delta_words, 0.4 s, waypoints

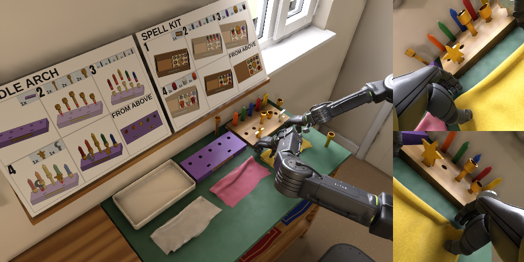R 436 1071 1023, 0 100 0, -65 0 76, 39, tips 13 14 105, 18 65 106, 3 66 105, -10 66 102, -23 68 92. L 302 1070 908, 0 100 0, 65 0 -76, 39, tips 13 -13 104, 17 -65 105, 3 -66 105, -11 -66 102, -23 -68 92. Base. Camera 1091, 0 72 70, 100 0 0

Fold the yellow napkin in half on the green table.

R down 3 open 1t500500500i500500500m500500500l500500500 L down 3 away 1 open 1t500501500i500500500m500500500r500500500l500500500 B500500500
